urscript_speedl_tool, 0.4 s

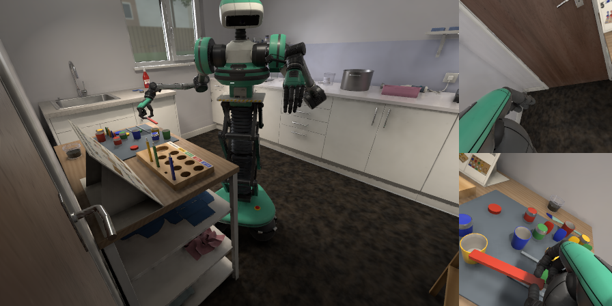R -551 409 1299, 14 98 -16, -66 -3 -75, 4, tips 18 33 106, 19 58 108, 6 45 64, -10 43 57, -22 42 52. L 226 219 822, 0 100 0, 23 0 97, 96, tips 15 12 123, 21 -106 124, 4 -106 125, -13 -107 122, -28 -104 102. Base. Camera 1347, -1 46 89, 100 3 0

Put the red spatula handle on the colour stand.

speedl(in_tool([0.176, 0.150, -0.010, -0.27, -0.40, -0.45]), a=5) # right
rq_move(250) # right
set_thumb([-0.002, -0.003, 0.000]) # right
set_index([0.000, 0.000, 0.000]) # right
set_middle([0.000, -0.003, 0.002]) # right
set_ring([0.000, 0.000, 0.000]) # right
set_little([0.002, -0.002, 0.002]) # right
speedl(in_tool([0.000, 0.000, 0.000, 0.00, 0.00, 0.00]), a=5) # left
rq_move(0) # left
set_thumb([0.000, 0.000, 0.000]) # left
set_index([0.000, 0.000, 0.000]) # left
set_middle([0.000, 0.000, 0.000]) # left
set_ring([0.000, 0.000, 0.000]) # left
set_little([0.000, 0.000, 0.000]) # left
set_base([0.000, 0.000, 0.000])
